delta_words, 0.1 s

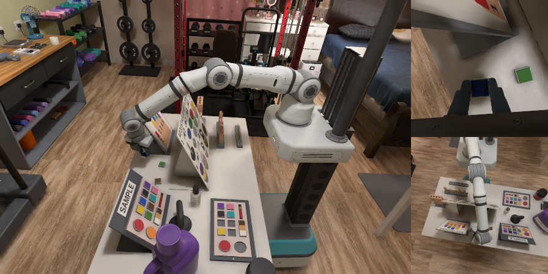R -236 749 884, 10 95 30, 94 1 -35, 26. Camera 1607, 3 59 81, 100 -5 0

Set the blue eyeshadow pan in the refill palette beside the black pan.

R left 2 up 38 near 32 ccw 14 close 6
